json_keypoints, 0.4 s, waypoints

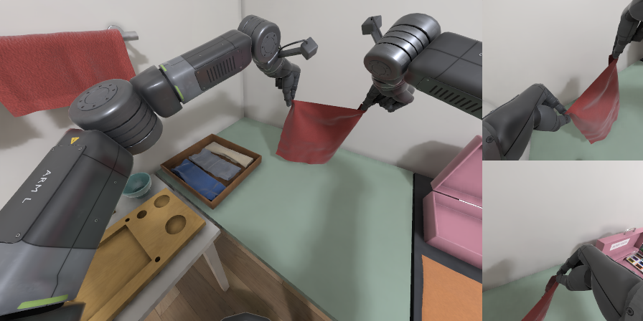R 688 -246 1060, 49 12 -86, 34 -94 7, 0, tips 14 42 125, 18 51 126, 6 45 63, -10 43 56, -22 42 51. L 699 -27 1062, 15 -17 -97, -87 45 -21, 0, tips 17 -39 125, 16 -52 126, 7 -45 63, -10 -43 56, -22 -42 51. Base. Head 12 32. Camera 172 17 1263, 73 17 -66, 20 -98 -4
{"right": {"points": [628.7, -260.2, 1163.4, 684.7, -236.5, 1059.5, 691.5, -255.3, 1060.8], "thumb": [13.8, 41.7, 124.9], "index": [17.6, 50.9, 125.6], "middle": [6.5, 45.0, 62.6], "ring": [-10.3, 43.0, 56.1], "little": [-21.9, 41.8, 51.1]}, "left": {"points": [681.6, -6.6, 1178.7, 690.7, -22.5, 1059.7, 708.1, -31.5, 1063.9], "thumb": [16.6, -39.2, 125.3], "index": [16.4, -52.2, 125.8], "middle": [6.5, -44.9, 63.0], "ring": [-10.0, -42.8, 55.7], "little": [-21.7, -41.7, 51.1]}, "base": [0.0, 0.0, 0.000], "head": [0.202, 0.550]}

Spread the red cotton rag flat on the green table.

{"right": {"points": [628.6, -260.6, 1163.5, 684.6, -236.7, 1059.6, 691.4, -255.5, 1060.9], "thumb": [17.0, 64.8, 115.5], "index": [20.6, 28.5, 114.8], "middle": [6.5, 45.0, 62.5], "ring": [-10.5, 43.0, 55.8], "little": [-21.2, 41.0, 51.8]}, "left": {"points": [681.7, -6.4, 1178.7, 690.8, -22.3, 1059.7, 708.2, -31.3, 1063.9], "thumb": [17.3, -64.4, 114.5], "index": [21.3, -28.2, 115.1], "middle": [6.5, -44.3, 63.3], "ring": [-10.3, -42.5, 55.7], "little": [-21.0, -40.9, 51.9]}, "base": [0.1, 0.1, 0.000]}
